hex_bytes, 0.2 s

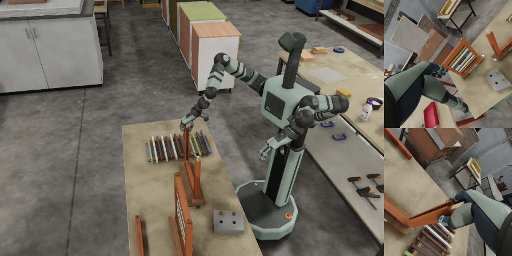R -12 1104 1419, -1 100 0, -98 -1 -20, 20, tips 13 23 104, 19 56 105, 4 55 104, -9 36 47. L 344 846 932, 0 100 0, 98 0 22, 81, tips 13 10 103, 18 -89 104, 3 -89 105, -11 -90 102. Base. Camera 1422, 1 61 79, 100 -2 0

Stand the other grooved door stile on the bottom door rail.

7F17FF87380A7FC80FF0E8008008008008008008008008008008008008018057FF800800800000800800800800800800800800800800800800800800800
